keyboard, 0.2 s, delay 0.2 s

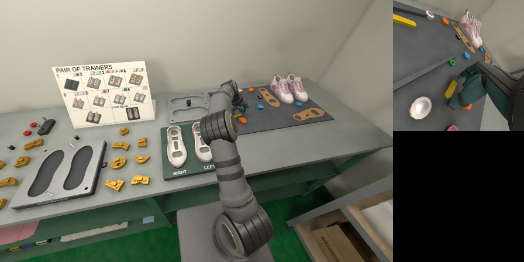R 235 538 616, 0 100 0, 92 0 39, 39, tips 13 4 104, 13 74 106, 5 37 62. Base. Head -12 48. Camera 1390, 0 74 67, 100 0 0

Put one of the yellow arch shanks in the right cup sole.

> x1
